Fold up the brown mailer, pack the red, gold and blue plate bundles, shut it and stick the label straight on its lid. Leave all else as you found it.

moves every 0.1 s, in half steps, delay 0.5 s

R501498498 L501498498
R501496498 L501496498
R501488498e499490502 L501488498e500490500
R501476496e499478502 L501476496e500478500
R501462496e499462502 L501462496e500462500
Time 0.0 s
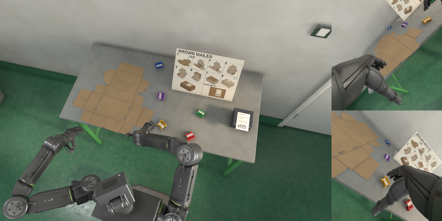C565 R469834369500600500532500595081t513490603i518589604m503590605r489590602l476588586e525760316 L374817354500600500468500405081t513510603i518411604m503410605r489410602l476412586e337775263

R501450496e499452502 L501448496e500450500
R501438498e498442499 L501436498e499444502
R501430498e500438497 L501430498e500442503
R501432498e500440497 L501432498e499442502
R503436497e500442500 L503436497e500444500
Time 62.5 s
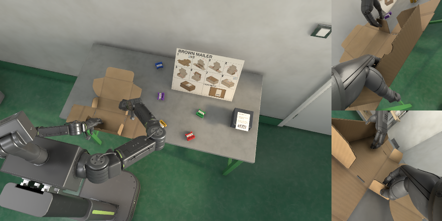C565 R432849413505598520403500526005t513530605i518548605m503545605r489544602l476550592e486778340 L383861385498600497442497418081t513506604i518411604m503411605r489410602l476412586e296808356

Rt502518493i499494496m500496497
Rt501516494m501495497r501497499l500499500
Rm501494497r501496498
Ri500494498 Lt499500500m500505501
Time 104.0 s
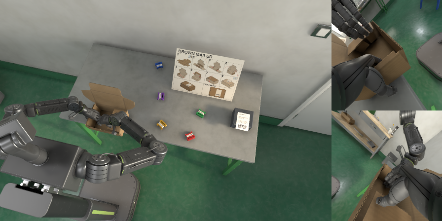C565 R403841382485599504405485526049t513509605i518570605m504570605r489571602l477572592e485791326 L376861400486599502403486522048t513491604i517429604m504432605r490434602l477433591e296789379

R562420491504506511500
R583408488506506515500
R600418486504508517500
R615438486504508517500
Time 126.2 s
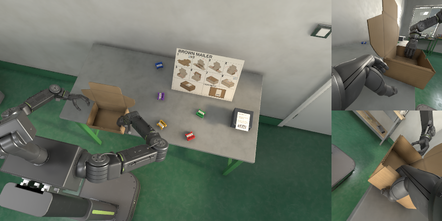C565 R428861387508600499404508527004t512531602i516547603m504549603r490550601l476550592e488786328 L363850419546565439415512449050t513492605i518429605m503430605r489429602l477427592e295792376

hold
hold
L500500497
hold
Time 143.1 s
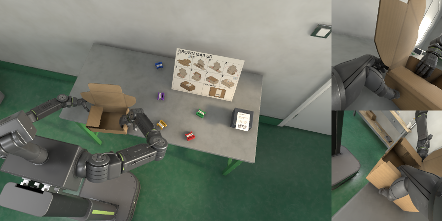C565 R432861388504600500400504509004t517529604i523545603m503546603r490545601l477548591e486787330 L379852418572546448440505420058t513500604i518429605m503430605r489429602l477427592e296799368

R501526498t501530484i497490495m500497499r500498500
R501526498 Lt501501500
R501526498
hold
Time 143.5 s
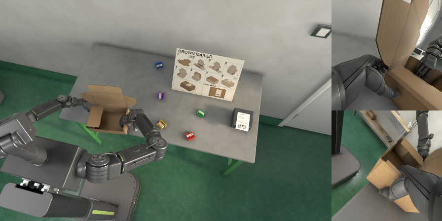C565 R432862388504600501400504508003t516529604i520545603m503545602r490545601l476548591e486787330 L379851417572546448440505420057t512499605i518429605m503430605r489429602l477427592e296799369

Lt502501499
hold
hold
hold
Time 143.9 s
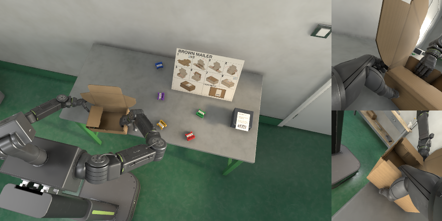C565 R432862388504600501400504508003t516530603i519545603m503546602r490546602l476548591e485787330 L379851417572546448440505420058t512500605i518429605m503430605r489429602l477427592e296799369

hold
R498526499t500524489i498492497m501498500
Rt499519492i498495498m501500500r500498499 Lt501500501
R498528499t498514495i499497500m500501501r500499500
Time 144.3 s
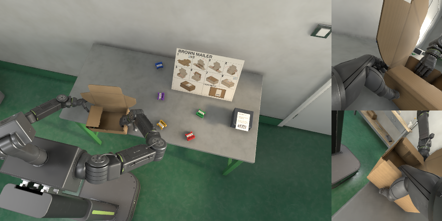C565 R432863388504600501400504508003t516530603i519546603m503546602r490546602l476548591e485788330 L379851417572546448440505420059t513501604i518429605m503430605r489429602l477427592e296799369

Rt498512496i499499500m500501501
Rt498510497m500501501
R501528498t498509497i500501501m500502501
Rt498508497i500502501 Lt501499500
hold
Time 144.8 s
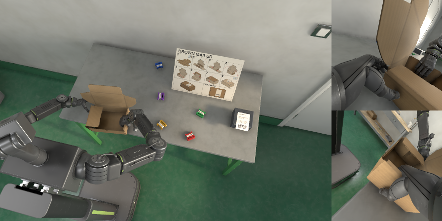C565 R432863388504600501400504508005t516529603i518545603m504547603r489545602l476548591e485788330 L379851417572546448440505420059t512501604i518429605m503430605r489429602l477427592e296799369

Rt498508498m500503501 Lt502499500
R503528497t498507499i500503502 Lt502499500
hold
Rt498507498 Lt502498500
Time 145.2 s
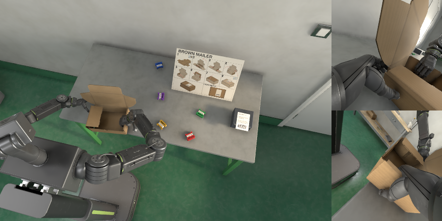C565 R431863389504600502400504508006t516527604i518544602m504546603r489545602l476548591e485788330 L379851417572546448440505420060t512502605i518429605m503430605r489429602l477427592e296799369

R503530497
Ri500504502r500501500
hold
hold
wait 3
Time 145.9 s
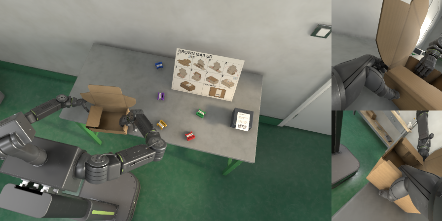C565 R431863389503600502400503509006t515526604i518544602m504547603r489545602l476548591e485788330 L379851417572546448440505420059t513501604i518429605m503430605r489429602l477427592e296799369

hold
hold
Lt502499501
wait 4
Lt501499500
hold
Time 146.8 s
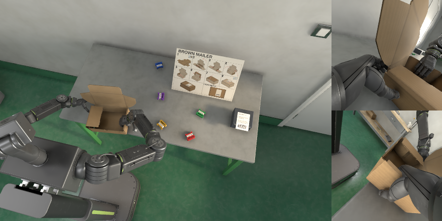C565 R431863389503600502400503509006t515526604i518544602m504547603r489546602l476548591e485788330 L379851417572546449440505420059t513501605i518429605m503430605r489429602l477427592e296799369

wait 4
Lt501500499
hold
hold
Lt501500500
hold
hold
hold
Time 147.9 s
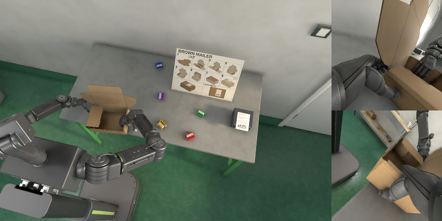C565 R431863389503600502400503509006t515526604i518544602m504547603r489546602l476548591e485788330 L379851417572546448440505420059t513501604i518429605m503430605r489429602l477427592e296799369

Lt501499501
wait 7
Lt500499500
hold
hold
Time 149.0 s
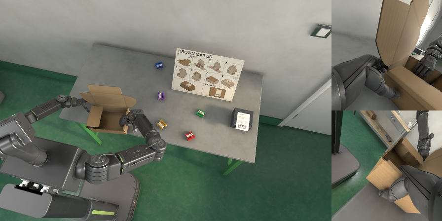C565 R431863389504600502400503509006t515526604i518544602m504546603r489546602l476548591e485788330 L379851417572546448440505420059t513501605i518429605m503430605r489429602l477427592e296799369

hold
Lt501500500
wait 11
Lt500500499
hold
hold
hold
Lt501500501
hold
Lt501499501
hold
hold
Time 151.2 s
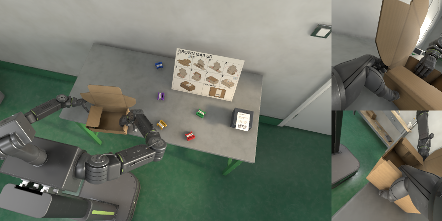C565 R431863389504600502400503509006t515526604i518544602m504546603r489546602l476548591e485788330 L379851417572546448440505420060t512502604i518429605m503430605r489429602l477427592e296799369

hold
Lt501498500
Lt502498500
hold
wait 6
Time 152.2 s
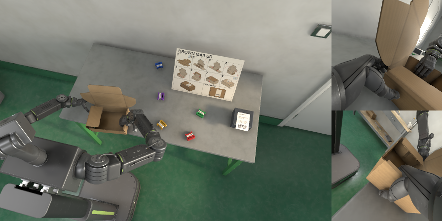C565 R431863389504600502400503509006t515526604i518544602m504546603r489546602l476548591e485788330 L379851417572546448440505420059t513501604i518429605m503430605r489429602l477427592e296799369

hold
Lt501498501
hold
hold
Lt501498500
Lt501498500
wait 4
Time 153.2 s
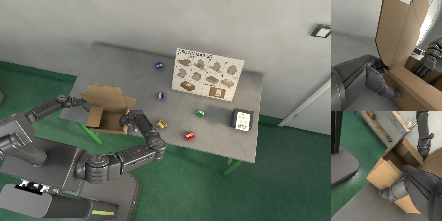C565 R431863389504600502400503509006t515526604i518544602m504547603r489546602l476548591e485788330 L379851417572546448440505420058t513500605i518429605m503430605r489429602l477427592e296799369

Lt501499500
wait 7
Lt500498500
R505520497496500502500t499503499i500502501m500502501
R507504495495498503500t500499500i500499500m500499500l501500500
R507494495494498508500i500501500m500501500r500501500l500501500
R507490495497500513500t500498500i500501500m500502500r500502500l500502500
R507488495498500519500t500498500i500501500m500503500r500503500l500503500
R505488494499500520500
R504488495501500521500 Lt501498500
R503490497502500520500
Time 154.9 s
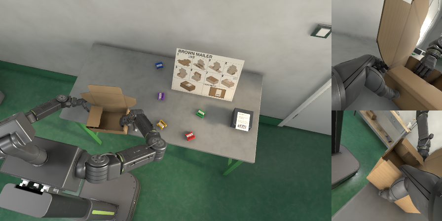C565 R431862389502600501400502508008t515525604i518545603m504547603r489546602l476548591e486788330 L379852418572546448440505420058t513500604i518429605m503430605r489429602l477427592e296799369

R503492500502500517500 Lt501498501
R501496498501500511500
R501498498
hold
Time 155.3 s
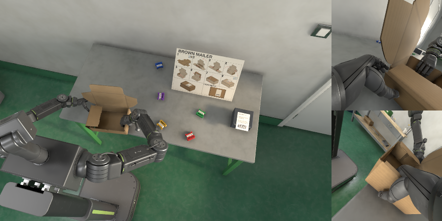C565 R432861388494600500400494508013t515523604i518546603m504549603r489549602l476551591e486788328 L379851418572546448440505420057t512499604i518429605m503430605r489429602l477427592e296799369

Rt500502500 Lt502500500
hold
Rt500502499 Lt502501499
Lt501501499
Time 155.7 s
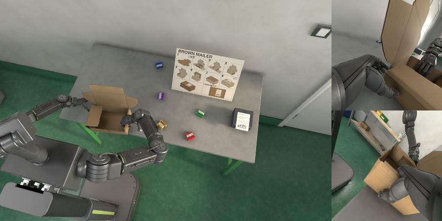C565 R432860388485599500401485508013t515522604i518546603m504550603r489549602l476551591e486789326 L379851418572546448440505420056t512498605i518429605m503430605r489429602l477427592e296799368

Lt501502499
R498502496
Rt500502500 Lt500501500
Lt500500501
Lt500499501
hold
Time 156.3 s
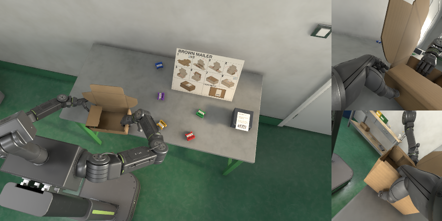C565 R432860388485599501402485508012t515523604i518546603m504550603r489549602l476551591e486789326 L379851418572546448440505420057t513499604i518429605m503430605r489429602l477427592e296799368

Lt501498500
Rt500501500
hold
Rt498500500i500504502m500501502r500499500l501498500
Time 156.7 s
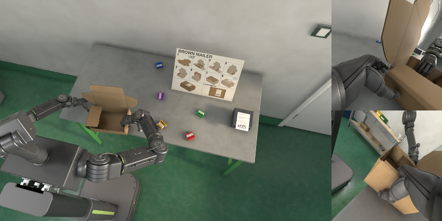C565 R432860388485599501402485508012t515524604i518546603m504550603r489549602l476551591e486789326 L379851418572546448440505420059t513501604i518429605m503430605r489429602l477427592e296799368

R498498499t498499500i500502502m500499502
Rt498499500i500501502
R497496500t499501500i500501501m500501501r500498500l500498500
Rt500512498i500498499m500500499 Lt501499500
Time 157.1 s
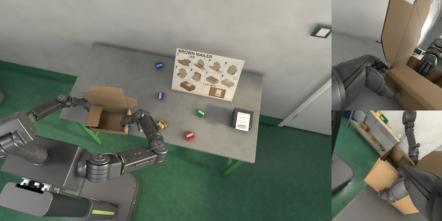C565 R432860388485599501401485508012t515524604i518546603m504550603r489549602l476551591e486789326 L379852418572546448440505420057t513499604i518429605m503430605r489429602l477427592e296799368

R497496500t501522493i499493496m500497498
R497496500t502527489i499489495m500495497
R497494500t502521491r501497499
Rt502521491i500489496m500495499r501495498l501498500 Lt500499500
Ri500488496l501499500
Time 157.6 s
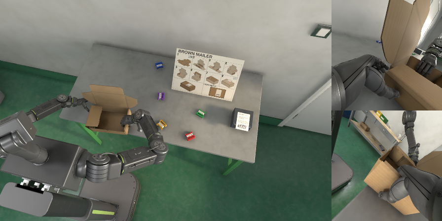C565 R432860388485599501401485508013t514524604i518549605m504550605r489547602l476548591e486789326 L379852418572546448440505420057t513499604i518429605m503430605r489429602l477427592e296799368

Lt500498501
R500498500502502501500t502522490l500499500 Lt501499501
Rm500496498
hold
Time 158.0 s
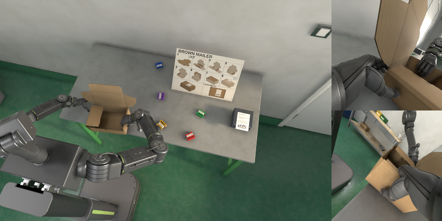C565 R432859388485599500401485508005t514530603i517547604m504548603r490547602l476548592e486789326 L379851418572546448440505420057t513499604i518429605m503430605r489429602l477427592e296799368

Rl500498500
Lt501500500
R500502497
R500508497 Lt500498499
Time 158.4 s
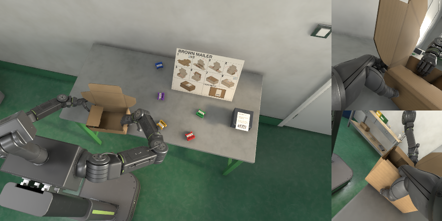C565 R432859388485599501402484508004t514530603i518546604m504547604r490546602l477548592e486789326 L379852418572546448440505420056t512498605i518429605m503430605r489429602l477427592e296799368

R500512497
R498516499
R498518499 Lt500495500
R500522497 Lt501485500i500508500m500504500r500505500l500506500
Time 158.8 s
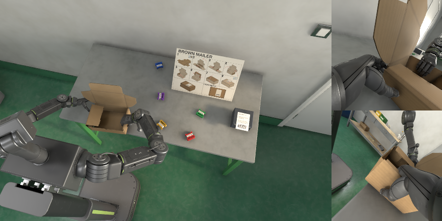C565 R432859388484599501402484508004t514530603i518546605m504547604r490546602l476547592e486789326 L379852418572546448440505420056t513498605i518429605m503430605r489429602l477427592e296799368

R500524497 Lt502473497i499515499m501507499r500506500
R500526497r500498499l501498499 Lt503470495i499518498m501508499
R500528497 Lt502486498i500511499m500503499
R500528497 Lt501494498i500513498m500508499r500506500l500506500
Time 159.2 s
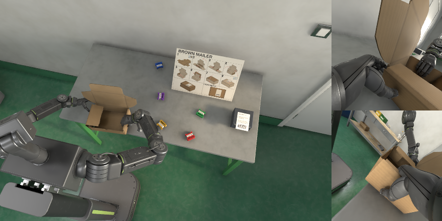C565 R432860388484599501402484508004t514530603i518546605m504546604r490546602l476547592e486790326 L379851418572546448440505420055t512497604i518429605m503430605r489429602l477427592e296799368

R500528497 Lt500501501i500510499m500507500r500511500l500511500
Lt500504501i500508499l500511500
Lt500505502i500505500m500502501r500507500
Lt500506501m500499501
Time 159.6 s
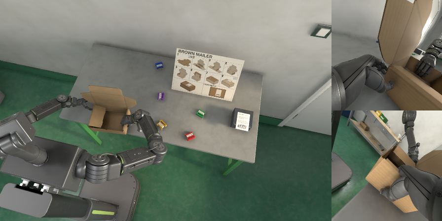C565 R432861389484599502402484508004t514530603i518546605m504547604r490546602l477547592e485790327 L379851418572546449440505420022t513472602i517437605m504437604r489435602l477433592e296799369

Lt500506501i500503500
R500526497499500502500
Lt501504500i500502499
hold
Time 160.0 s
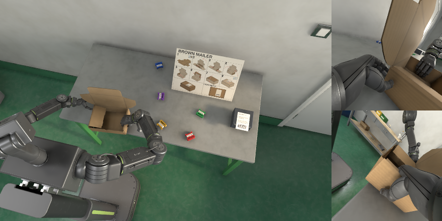C565 R432861389485599502401485508004t514530603i518546604m504547604r490546602l477547592e485790327 L379851418572546449440505420021t512475603i517440605m504443604r489445602l477444592e296799369

Lm500499500
Li500502500
L494500501i500501500
R501522496 L478496505t500499500m500501500
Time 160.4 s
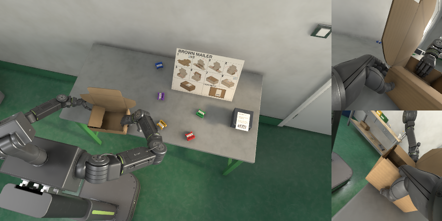C565 R432861389485599502401485508004t514530603i518546604m504547604r490546602l477547592e485791327 L379851418572546449440505420027t512481604i517440606m504442605r489447602l477445592e296799369

R501518496 L460492508t500501500i500499500m500499500r500499500l500499500
R501514496 L446488512r500498500l500498500
R501510496498500499500 L441488511t500503500i500498500m500497500r500497500l500497500
R501506496 L440486513t500503500i500497500m500497500r500497500l500496500
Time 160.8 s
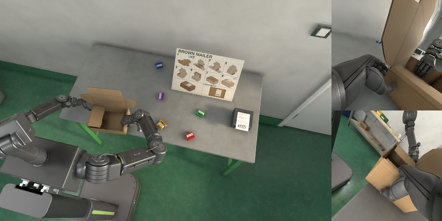C565 R432861389485599502401485508004t514530603i518546604m504547604r490546602l477547592e485791327 L379851417572546449440505420030t512483604i517439605m504441605r489447602l477445592e296799369

R501504498 L446488510504502501500t500508500i500493500m500491500r500489500l500490500
R503504503500502500500 L458490507514508501500t501508501i500491500m500489500r500488500l500485500
R505504509500504500500 L473494504523514501500i500493500r500488500
R506504515500506500500 L483496502531518500500r500492500e502494507
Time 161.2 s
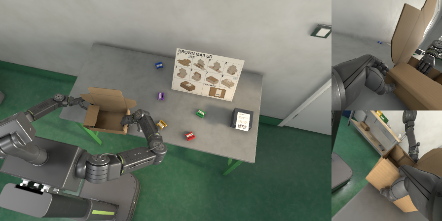C565 R432861388485599501401485508004t514530603i518547605m504547604r490547602l477547592e485790327 L371850419572546448440505420032t512484604i518438605m504440605r489445602l477443592e292798368

R506504521500508500500 L487496500534518499500l500498499
R507504526502508501500 L488496498534518499500
R507504532502510501500 L491496498536520501500
R509504536502510501500 L498492499538520500500
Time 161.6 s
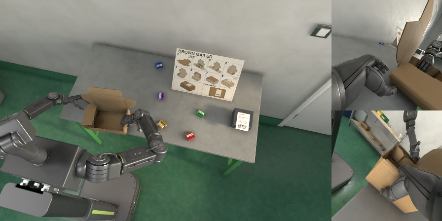C565 R432861389486599501401486508004t514531603i518547605m504547604r490547602l477546592e485790327 L364848421570550449437509423050t512492604i518430606m504430605r489433602l476429592e289796367

R510504539500512500500 L508488499541522500500
R511504540500512500500 L514486499543524501500i500502500
R511504537500512500500i499491496 L517486498543524501500
R507504532502512501500t503524490i499493497 L517484498544524503500i501503500
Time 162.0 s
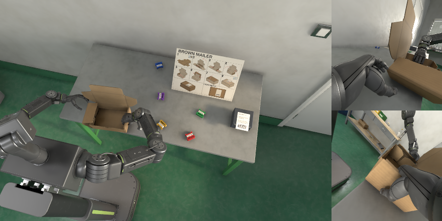C565 R433861393485599502402485511004t514530603i518547605m504547604r490547602l477548592e484791329 L362848421565559452430523432053t513493605i517427605m504428605r489429602l476427591e289796368

R505504525i499494497r500496498 L515484497546524501500
L515484497546524501500e501492508
Rt505525490i500495498l500494498 L515486497544524500500i501502500e502492510
Rt506525489i500496498l499494498 L515486497544526500500
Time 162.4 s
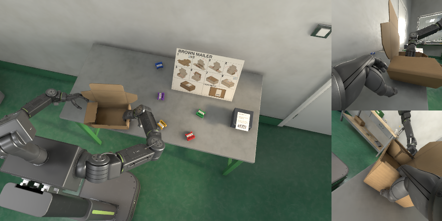C565 R434861399486599502402486516005t513528603i518544604m504547604r490548602l477550592e482791332 L363847421559570460422536448053t513493605i517427605m504428605r489429602l476427591e289795368

Rm500497499r501495498 L514486499544526500500
Rt507526489 L515484497544524500500
L515486497546524501500
Ri500497499 L514486496546524501500i501500500
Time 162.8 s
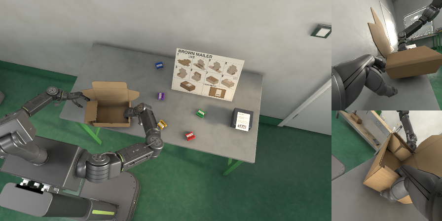C565 R435861402486599503403485518005t511528604i517544603m504547604r489550602l477552593e481791333 L365845421554579471417546469052t513493605i517429605m504428605r489429602l476427591e289794369

Rt508526489r500495498 L514488496540522502500
Rm500496498l498493499
L505496497513508500500i502499500
L503498497i502498500
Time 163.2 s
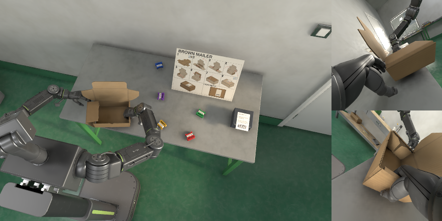C565 R435861402486599504403485518005t511528604i518544603m503547604r490550602l477552593e480791333 L367843422551585484414550492051t513493605i517430605m504428605r489429602l476427591e289794370

Rt509526488l498491498
hold
Ri499498499 Li501497500
L497500500
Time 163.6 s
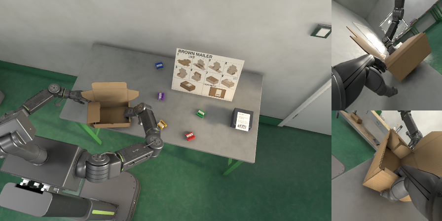C565 R435861402486599504403485518005t511528604i518544603m503547604r489551602l477553593e480791333 L368841422549587493414550508051t513493605i517430605m504428605r489429602l476427591e289793370

Rt510526488l497491498 L482500509
L469500519
L458502525
L453502526
Rt510526488l498493498 L448506522i501499501
L446506518i501500501
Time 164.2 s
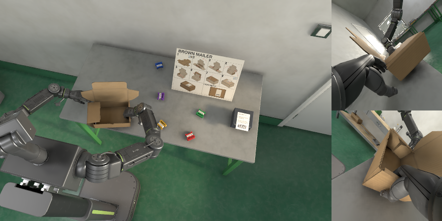C565 R435861402486599504403485517006t512527604i517544603m503547604r489551602l477553593e480791333 L368841422549587494414550509052t513493605i518429605m504428605r489429602l476427591e289793370

R501504498497504500500 L446508515
Rt509526488 L453508510e495490506
L468506507i500501500
R500502497t504522490i500487496m500494498r500499500l502497500 Li499501499
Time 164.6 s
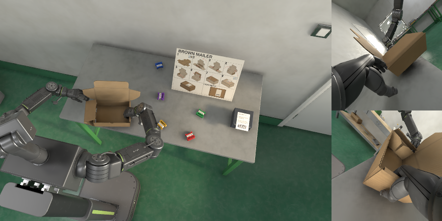C565 R435861402486599504403485518005t513528604i517544604m503547604r489550602l476551593e480791333 L362841426549587494414550509053t513493605i518427605m504428605r489429602l476427591e290792371

Ri500484494m501493497
Rt502520491r500499500
hold
hold
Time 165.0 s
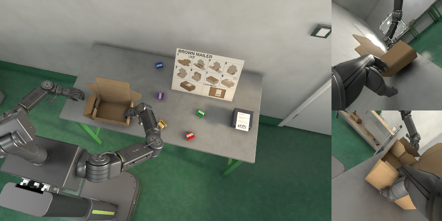C565 R435861402486599503403485519003t518533602i517550605m503548604r490546601l475546591e480791334 L354843429549587494414550509053t513493605i519427606m504428605r489429602l476427591e289791372

R501504496 L528506500500496487500t500505500i500495500m500495500r500495500l501498500
R501506496t500519491i497485494 L556514504499492473500t500510500i500490500m500490500r500489500l500491497
R501508496 L580522506498488462500t500515499i500486500m500485500r500485500l500487495
R501510496 L587524507497486459500t500514499i500489500m500486500r500486500l500488495
